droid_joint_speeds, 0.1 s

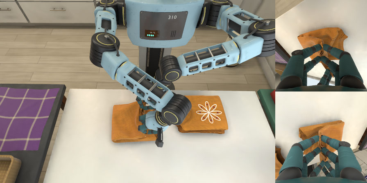R joints 100 1 -107 58 -80 102 -35, 521 -66 102, -11 -35 -93, 0 -93 36, 1, tips 19 -10 129, 19 7 128, -19 8 130, -19 -8 129. L joints 110 18 -108 105 -79 53 158, 418 -73 104, 10 -35 -93, 31 90 -31, 0, tips 19 10 128, 19 -6 127, -19 -7 128, -19 7 128. Torso joints 594. Base. Camera 770 -92 749, -54 -2 -84, -2 100 -1

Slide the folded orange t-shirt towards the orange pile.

[-0.18, -0.37, -0.15, -0.37, -0.12, 0.04, 0.02, 1.00, 0.000, 0.000, 0.000, 0.000, 0.000, 0.000, 0.000, 0.000, 0.000, 0.000, 0.000, 0.000, -0.16, 0.30, -0.13, 0.23, -0.24, -0.35, -0.02, 1.00, 0.000, 0.000, 0.000, 0.000, 0.000, 0.000, 0.000, 0.000, 0.000, 0.000, 0.000, 0.000, 0.000, 0.000, 0.000, 0.00]
